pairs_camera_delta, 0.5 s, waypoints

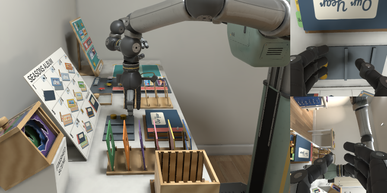R -16 -201 1227, 62 29 -73, 2 -94 -35, 20, tips 0 -20 145, 23 18 146, 0 18 147, -23 18 147. L -51 44 1049, 0 94 34, -5 34 -94, 50, tips 0 40 145, 23 -26 147, 0 -28 146, -23 -27 146. Base. Camera 471, 1 -94 -35

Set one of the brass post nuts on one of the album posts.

R: position x=+0 y=+0 z=+0 grip=+1 thumb thumb_x=+0 thumb_y=+0 thumb_z=+0 index index_x=+0 index_y=+1 index_z=+0 middle middle_x=+0 middle_y=+0 middle_z=+0 ring ring_x=+0 ring_y=+0 ring_z=+0 | L: position x=-54 y=-10 z=+29 rotation rx=+0.2 ry=-33.4 rz=-12.2 grip=-17 thumb thumb_x=+0 thumb_y=-12 thumb_z=-1 index index_x=+0 index_y=+4 index_z=+0 middle middle_x=+0 middle_y=+5 middle_z=-1 ring ring_x=+0 ring_y=+4 ring_z=+0 | base forward=+0 left=+0 turn_left=+0.0
